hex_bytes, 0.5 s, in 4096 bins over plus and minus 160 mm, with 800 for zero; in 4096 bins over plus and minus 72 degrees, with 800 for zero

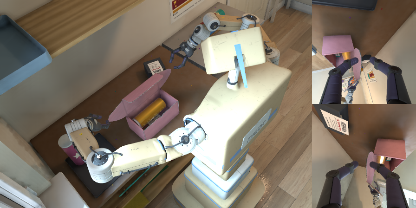R -21 1028 1079, -69 71 -17, 50 28 -82, 27, tips 0 -22 146, 0 22 147. L -386 1028 725, 19 71 68, -82 -27 51, 27, tips 0 22 146, 0 -22 147. Base. Camera 1259, -9 79 61, 99 12 0

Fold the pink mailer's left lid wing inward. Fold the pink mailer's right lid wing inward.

77D8B0A1A7FC80A81AE7D80085B80680078C80178374BA1A8037F180FEB88007867FF800874800800800800
